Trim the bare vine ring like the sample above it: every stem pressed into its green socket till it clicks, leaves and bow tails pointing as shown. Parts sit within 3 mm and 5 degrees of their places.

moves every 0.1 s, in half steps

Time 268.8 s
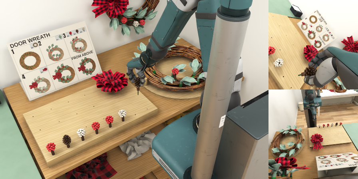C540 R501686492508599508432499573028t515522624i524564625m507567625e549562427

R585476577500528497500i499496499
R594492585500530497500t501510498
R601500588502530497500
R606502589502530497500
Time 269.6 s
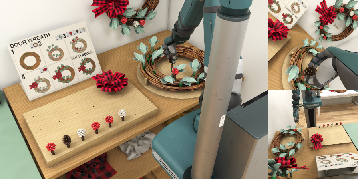C540 R541683527511599503470501595028t515523624i524564625m507567625e556565440

R595528574502526501500
R573554556502518501500
R547574537500512500500
R526570519
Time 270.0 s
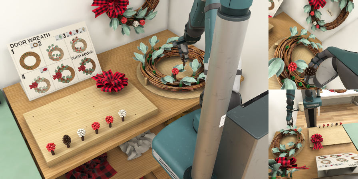C540 R555691538510599501483501599028t515523624i524564625m507567625e560572454

R513554507
R506530499t500508498i499497499
Rt500507499i500498500m500496499
hold
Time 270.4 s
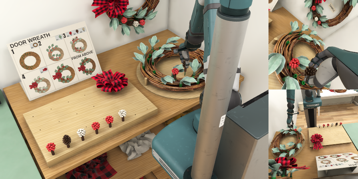C540 R557700540511599501485501599028t515523624i524565625m507567625e560576460

hold
R498512499503500500500
R497522498
R498526499
